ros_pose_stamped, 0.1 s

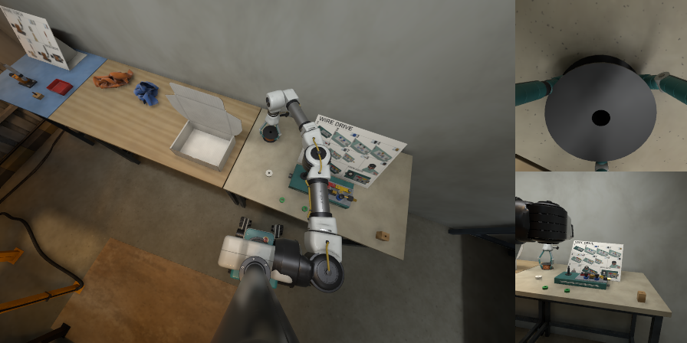R 712 57 16, -1 0 -100, -100 9 1, 69, tips 0 -41 198, 35 20 199, -36 21 200. Base. Camera 98 9 954, 35 8 -93, 21 -98 0
pose: {position: {x: 0.7118, y: 0.0568, z: 0.0158}, orientation: {x: 0.676, y: -0.737, z: -0.004, w: 0.005}}
gripper: {position: 0.0688}
thumb: {thumb_x: 0.0000, thumb_y: -0.0410, thumb_z: 0.1984}
index: {index_x: 0.0349, index_y: 0.0195, index_z: 0.1994}
middle: {middle_x: -0.0356, middle_y: 0.0212, middle_z: 0.1996}
base: {forward: 0.0000, left: 0.0000, turn_left: 0.000}

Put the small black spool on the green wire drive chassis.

pose: {position: {x: 0.7121, y: 0.0569, z: 0.0510}, orientation: {x: 0.676, y: -0.737, z: -0.001, w: 0.001}}
gripper: {position: 0.0541}
thumb: {thumb_x: 0.0000, thumb_y: -0.0104, thumb_z: 0.1914}
index: {index_x: -0.0064, index_y: -0.0038, index_z: 0.1855}
middle: {middle_x: 0.0058, middle_y: -0.0032, middle_z: 0.1857}
base: {forward: 0.0001, left: -0.0001, turn_left: 0.000}
